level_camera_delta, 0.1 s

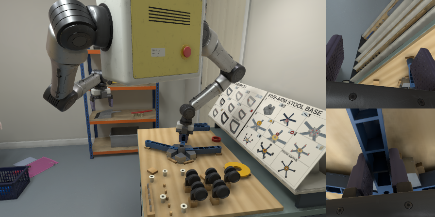R 122 514 1071, -8 100 2, 98 9 -16, 25. L -351 330 1127, 0 100 0, 78 0 62, 94. Base. Camera 1406, 0 29 96, 100 -1 0

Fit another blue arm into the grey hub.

R498513498498500492475 L500500500 B500500500
